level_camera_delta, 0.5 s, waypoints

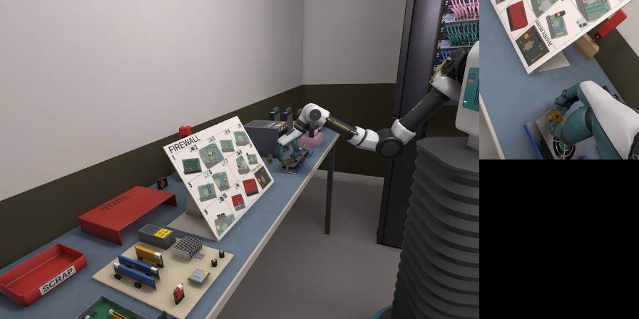R 179 426 1127, 0 100 1, -100 0 -8, 18, tips 16 30 124, 25 63 126, 6 63 125, -10 41 57, -21 41 52. Base. Camera 479, -2 34 94, 100 6 0

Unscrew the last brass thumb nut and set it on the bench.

R500500501499380499485t501514496i498491497m500492497r500502498l500501499 B500500500
